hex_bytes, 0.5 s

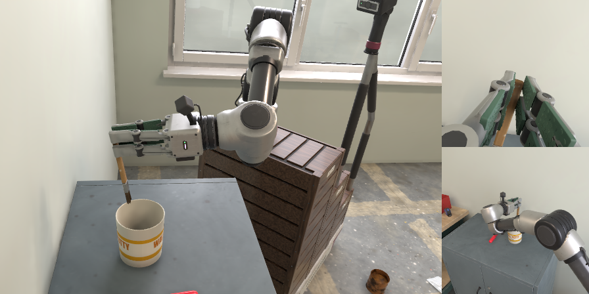R -149 354 614, -98 17 -5, -6 0 100, 13. Camera 1536, 5 50 87, 100 -10 0

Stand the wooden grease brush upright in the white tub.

80B7C27DD82684E7DAFFF
